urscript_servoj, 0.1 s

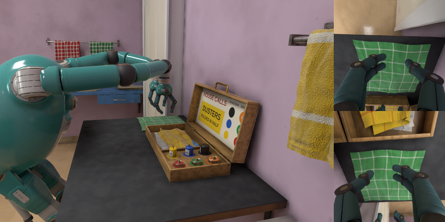R joints 119 20 -73 44 91 -93 -131, 618 34 100, 0 1 -100, -100 -1 0, 41, tips 0 -44 145, 12 14 146, -12 15 146. L joints 122 59 -96 74 -72 81 38, 616 218 93, 0 0 -100, 100 0 0, 42, tips 0 44 146, 12 -15 147, -12 -15 146. Torso joints 390. Base. Camera 343 -1138 413, 23 94 -25, 97 -24 2
servoj([2.0823, 0.3557, -1.2694, 0.7766, 1.5874, -1.6287, -2.2867]) # right
rq_move(171) # right
set_thumb([0.000, -0.044, 0.145]) # right
set_index([0.012, 0.014, 0.146]) # right
set_middle([-0.012, 0.015, 0.146]) # right
servoj([2.1290, 1.0256, -1.6748, 1.2840, -1.2630, 1.4116, 0.6630]) # left
rq_move(171) # left
set_thumb([0.000, 0.044, 0.146]) # left
set_index([0.012, -0.015, 0.147]) # left
set_middle([-0.012, -0.015, 0.146]) # left
set_torso([0.390])
set_base([0.000, 0.000, 0.0000])

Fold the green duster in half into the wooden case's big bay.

servoj([2.0775, 0.3546, -1.2702, 0.7772, 1.5848, -1.6245, -2.2866]) # right
set_thumb([0.000, -0.044, 0.146]) # right
set_index([0.012, 0.015, 0.147]) # right
servoj([2.1240, 1.0243, -1.6755, 1.2844, -1.2654, 1.4064, 0.6636]) # left
rq_move(170) # left
set_thumb([0.000, 0.044, 0.145]) # left
set_index([0.012, -0.014, 0.147]) # left
